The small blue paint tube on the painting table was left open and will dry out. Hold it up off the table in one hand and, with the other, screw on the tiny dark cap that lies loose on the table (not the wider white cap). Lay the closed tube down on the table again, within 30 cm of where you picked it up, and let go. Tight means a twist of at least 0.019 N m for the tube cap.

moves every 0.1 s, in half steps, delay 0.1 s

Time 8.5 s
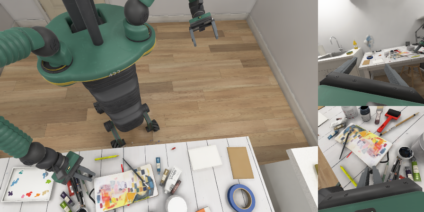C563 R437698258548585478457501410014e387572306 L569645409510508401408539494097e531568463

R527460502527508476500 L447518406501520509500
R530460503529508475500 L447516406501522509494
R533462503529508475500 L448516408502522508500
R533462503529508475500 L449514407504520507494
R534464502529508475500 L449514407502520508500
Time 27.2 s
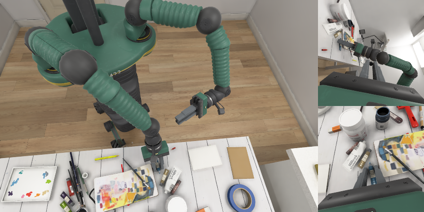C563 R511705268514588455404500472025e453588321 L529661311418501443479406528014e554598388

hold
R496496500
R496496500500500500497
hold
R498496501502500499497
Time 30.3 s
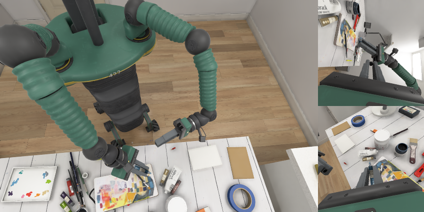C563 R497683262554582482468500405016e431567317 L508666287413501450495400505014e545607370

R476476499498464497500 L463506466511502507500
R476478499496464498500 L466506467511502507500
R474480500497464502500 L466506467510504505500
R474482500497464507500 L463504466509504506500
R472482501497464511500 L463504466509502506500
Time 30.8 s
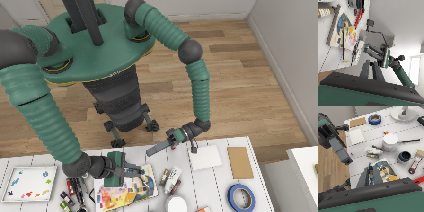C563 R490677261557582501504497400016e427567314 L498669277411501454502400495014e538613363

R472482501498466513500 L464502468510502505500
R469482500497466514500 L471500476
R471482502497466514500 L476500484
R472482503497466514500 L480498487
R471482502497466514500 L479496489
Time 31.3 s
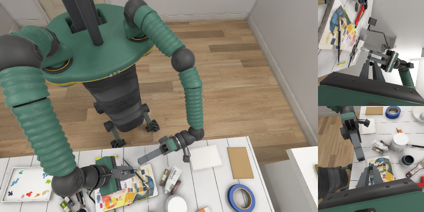C563 R483673261545588515536497407016e428570313 L490670270411500455505401489014e532619358

R473484502497468514500 L479496489500498500500
R479486504497472511500 L479496489
R491490505499484506500 L484496493
R504494507499494503500 L491498496
L497498499500500500500
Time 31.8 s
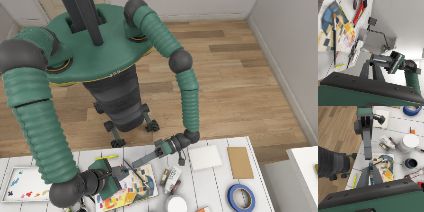C563 R478670261533592522556500417016e430572313 L485670266411500454505401489014e530619356

hold
L499496503
hold
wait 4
R502498503 L500496504
hold
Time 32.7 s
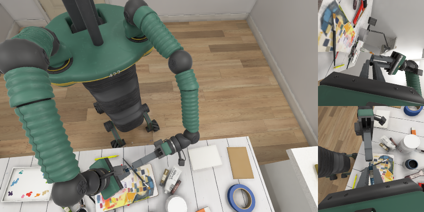C563 R479670262532592522556500417016e431572313 L485670266411500454505401489014e529620356

hold
hold
L497498499498502501500
L496498498499502503500
L493496497
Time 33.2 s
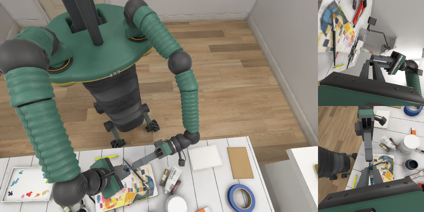C563 R479670262532592522556500417016e431572313 L485670266411500455506401490014e529621356

L492494498
L493496500
L494496501
R499496503
R499496503 L495496503
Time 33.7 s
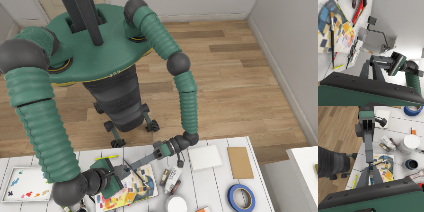C563 R479670262532592522556500417016e431572313 L484670265411499455506401489014e528622355

hold
L496496505497500499500
L496496505491500496500
L495498503483500492500
L495498503475500487500
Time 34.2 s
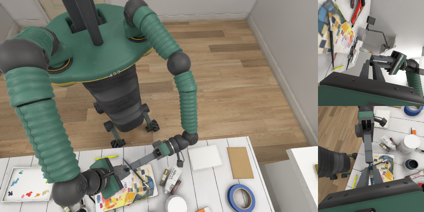C563 R479670262532592522556500417016e431572313 L484670265411499455505400494014e528621355

L497496502473500486500
L499496503475500487500
L499496503480500491500
L498496504490500495500
hold
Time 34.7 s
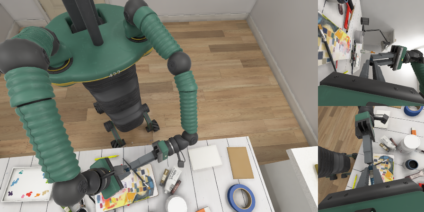C563 R479670262532592522556500417016e431572313 L483670265411499455494401514014e529622356

hold
hold
R499496503500500500497 L499496503498494501500
L499496503498486501500
L501498502500484500500
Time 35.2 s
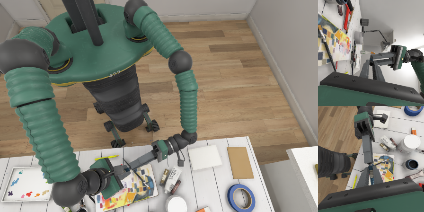C563 R479670262532592522557500418016e431572313 L483670265412499452493401515014e530620356

R499498503499502498497 L501498502495486496500
L499498503462490476500
L498498501428496452500
L498498501412498441500
L499496503408500439500e503510501
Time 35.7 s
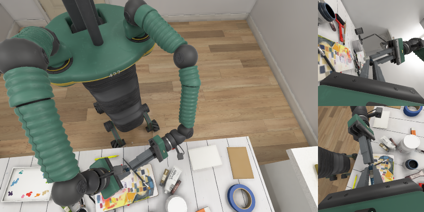C563 R479670262533592522556499417016e431572313 L483670265417499445470416545014e534616359

L499496503407500440500
L499496503407500440500
L499498503407498440500
L499496503407498440500
L499496503408500439500
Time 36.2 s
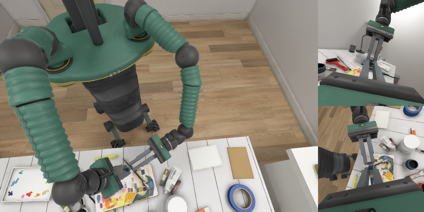C563 R479670262533592522556500417016e431572313 L483670265417499444444502583014e536618361

L499496503408500439500
L498498501407500440500
L499498503407500440500e501514502
L499496503408500439500
L499496503408500439500
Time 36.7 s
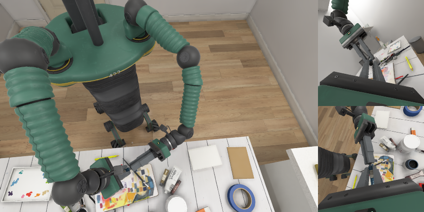C563 R479670262533592522556500417016e431572313 L483671265417499445471586542014e538621363

L499496503407500440500
L499498503407498440500
L499496503408498439500
L499496503408498439500
L499496503408500439500
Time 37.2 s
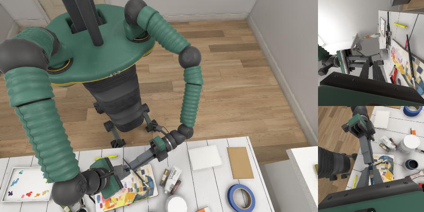C563 R479670262533592522556500417016e431572313 L483670265417499445519593469014e541624366

L499496503408500439500
L499496503407498440500
L499496503407498440500
L498496504408498439500
L498496504413500443500
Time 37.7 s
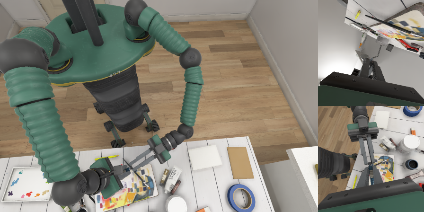C563 R479670262533592522556500417016e431572313 L483670265417499445554518418014e543630370

L499496503445500464500
L499498503480500487500
hold
hold
R498496501 L499496503500500500507
hold
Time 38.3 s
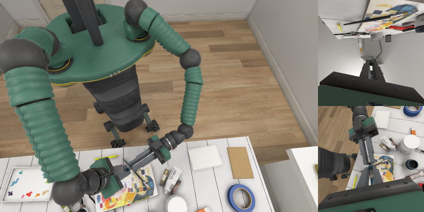C563 R479670262533592522556500417016e431572313 L483670265417499445553469421014e543633372

hold
hold
R499496503500498500497 L498496501505500504500
L498498501536500525500
L498498501572500548500
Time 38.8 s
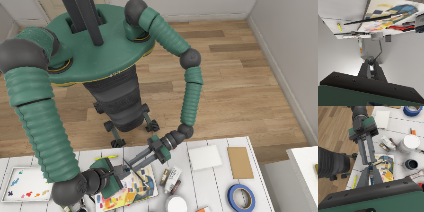C563 R479670262533592522556500417016e431572313 L483670265417499445553471421021e543632372

L498496501588502559500
L497496502591502559500e488474481
L498496501591502559500
L499496503591500559500
L497498502591500559500
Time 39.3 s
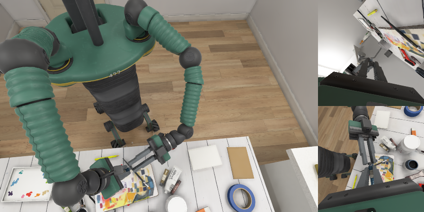C563 R479670262532592522557500418016e431572313 L483670265417499445548548427021e542627368

L498496501591502559500
L498496501592502561500
L498496501591500559500
L498498504591500559500
L498498504591502559500
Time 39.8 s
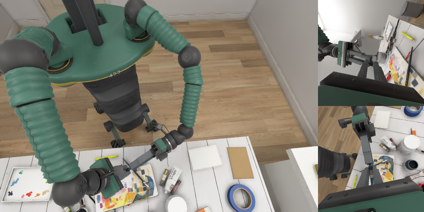C563 R479670262532592522557500418016e431572313 L483670265417499445498600502021e540622365

L498496501592502561500
L498496501592500561500
L498496501591500559500
L499496503591500559500
L499498503591500559500
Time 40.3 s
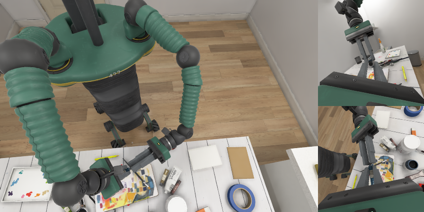C563 R479670262532592522557500418016e431572313 L483670265417499445455559567021e537619362

L497498502591500559500
L498496501592502561500
L498496501592502561500
L498496501591500559500
L499496503591500559500
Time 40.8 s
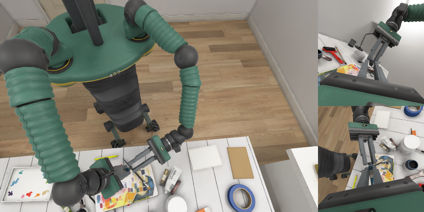C563 R479670262532592522557500418016e431572313 L483670265416499445451454575021e535617360

L499498503591500559500
L498496501584500556500
L497496502554500535500
L499496503520500513500
hold
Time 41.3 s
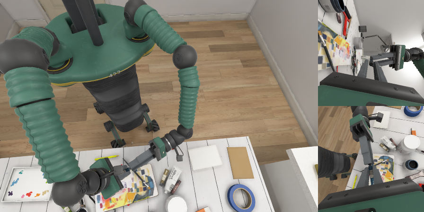C563 R479670262532592522557500418016e431572313 L482670265417499444488403519021e533616359

L499498503500500500496
hold
L498496501500500500496
L499496503499500498496
L499496503499500498496
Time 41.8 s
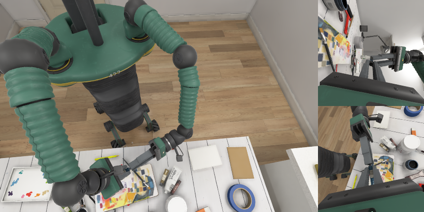C563 R479670262532592522557500418016e431572313 L483670265417499444490402517015e533616359

hold
L499498503493500497496e490504492
L499498503462500476500e495508496
R498498501 L498498501429500454500
L498496501413500443500
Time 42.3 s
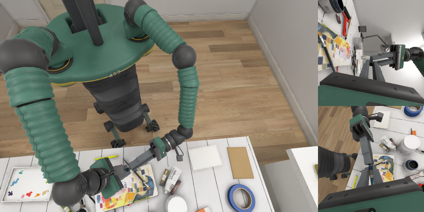C563 R479670262532592522557500418016e431572313 L483670265417499445486404523014e533615358

L499496503409498441500
L499496503409498441500
L499496503409500441500
L499496503409500441500
L499496503409500441500
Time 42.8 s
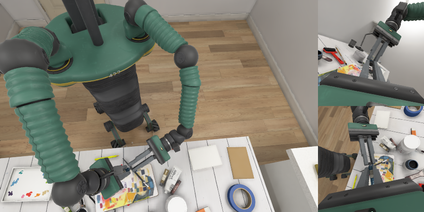C563 R479670262533592522557500418016e431572313 L482670265417499445446475581014e535617360

L499496503409500441500
L499496503409500441500
L499496503409500441500
L498496504409500441500
L499496503409500441500e502512503
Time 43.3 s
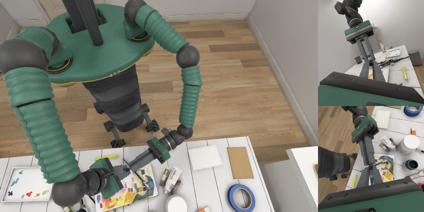C563 R479670262533592522556500417016e431572313 L482670264417499444455560567014e538620363

L499498503409500441500
L498498504409500441500
L498498504409498441500
L499496503409500441500
L499496503408500439500
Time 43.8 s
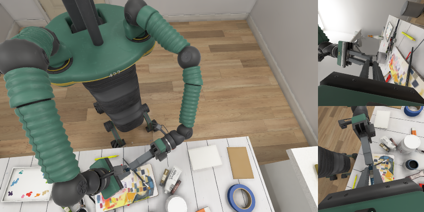C563 R479670262533592522557500418016e431572313 L482670265417499444508599486014e540623365

L499496503408498439500
L499498503409498441500
L499496503409500441500
L499496503412500441500
L499496503417498445500
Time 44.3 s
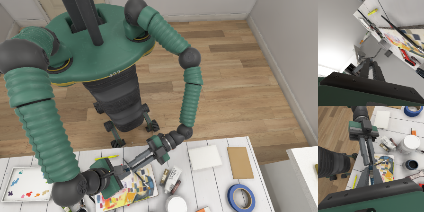C563 R479670262533592522557500418016e431572313 L482670265417499445550540423014e542628368

L498496504426498452500
L499496503441500461500e498510501
L499498503456500471500
L498498501472500482500
L499496503485500491500
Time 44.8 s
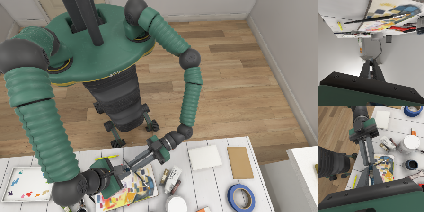C563 R479670262533592522557499418016e431572313 L482670265417499445553469421014e543632371

hold
hold
hold
L498496501480500487500
L498496501461500475500
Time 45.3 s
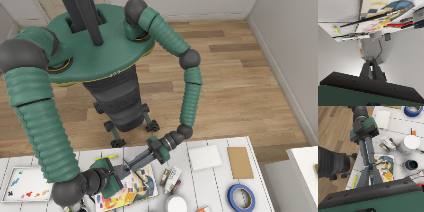C563 R479670262533592522557499418016e431572313 L482670265417499445551462423014e543632371

L499498503467500478500
L499498503485500491500
hold
L498496504497500499500
hold
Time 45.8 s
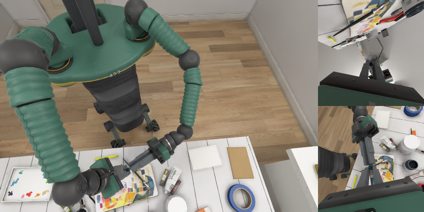C563 R479670262533592522557499418016e431572313 L482670265417499445545440433014e543634372

hold
hold
L498496501500500500512
hold
hold
hold
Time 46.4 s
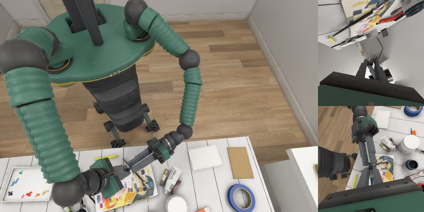C563 R479670262532592522557500418016e431572313 L482670264417499445545440434026e543634372

R498496501 L506498506
R494496499 L516498514
R496498498500506500500 L536496527503500501505
R504502500500516496500 L555494544504500502500
R515504505501526490500 L569490559509500506505
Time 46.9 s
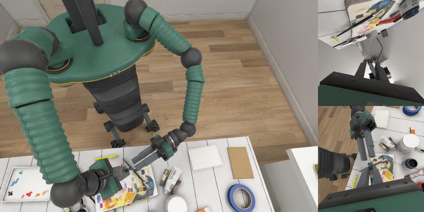C563 R479670261533592521554499416016e430572313 L488670268417499444545441433031e545633374

R521504508501532490500 L573484568515502509500
R527504509501536490500 L572480571520502513504
R529506508500536488500 L571480569521502515500
R529506508502536487500 L571482569521502515503
R526508508502536487500 L571480569520502513500e522466543
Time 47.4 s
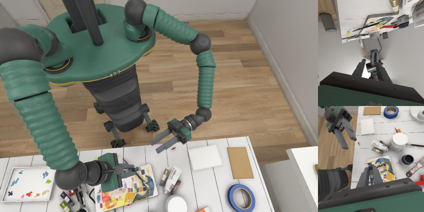C563 R485673263547588509526496404016e429567315 L507667286417499444551457425042e555627389

R526508508500536488500 L571480569520502513504
R526506508500536488500 L571480569521502515500
R526506508502536487500 L569480570521502515503
R524508504502536487500 L567480567520502513500
R522510505502536492500 L555484555518502510500
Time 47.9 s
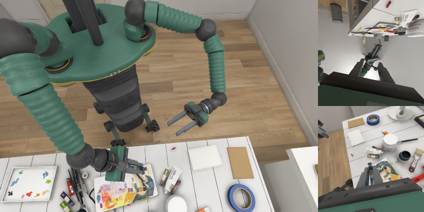C563 R493675264557582493492497400016e427564317 L526662304417499444555479419049e560619402

R519512507503536498500 L538488538511502507500
R519514507503538501500e522500512 L520492521506500506500
R519514507502538503500e525502513 L508494509
R519514507502538503500e521506508
R518514506504538502500
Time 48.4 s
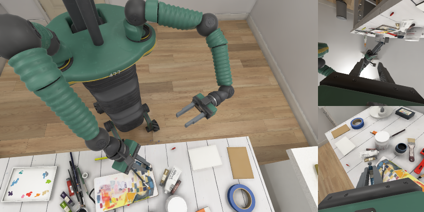C563 R499680266552582476459499409016e429563320 L534661311417499444556488418049e562617407

R514518508504536502500e538510516
R515518509504536502500e563510537
R515516509504538502500e572512548
R517512508504540502500
R517514508502538503500
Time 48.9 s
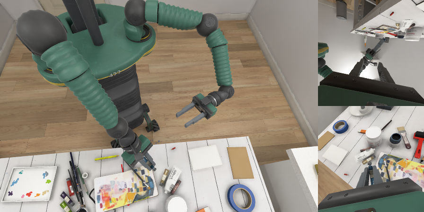C563 R504685268540584464431502428016e441565326 L534661311417499444555488418049e562617407

R514516508502538503500
R515516509504538502500
R515516509504538502500e526528505
R515516509504538502500e526532500
R512516509502538503500e528534504
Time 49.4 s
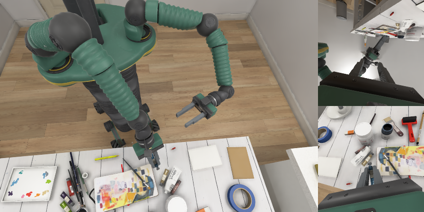C563 R508690270523587456410501456016e452571333 L534661311417499444555488418049e562617407

R512520509503536505500e526538500
R511522507504532502500e523544491
R508532502503524501500e519546488
R504546495500512500500
R503546493
